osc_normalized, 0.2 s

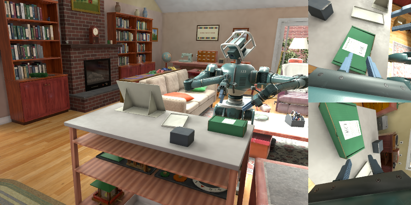R 418 -46 196, 75 -3 -67, 66 -3 75, 50. L 508 131 173, 7 -71 -70, -99 -11 2, 40. Base. Camera 2139 258 608, -86 -43 -26, -45 89 2

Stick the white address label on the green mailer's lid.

[0.000, 0.000, 0.000, 0.000, 0.000, 0.000, 0.09, 0.121, -0.128, -0.126, 0.039, 0.004, -0.087, 0.61, 0.000, 0.000, 0.000]
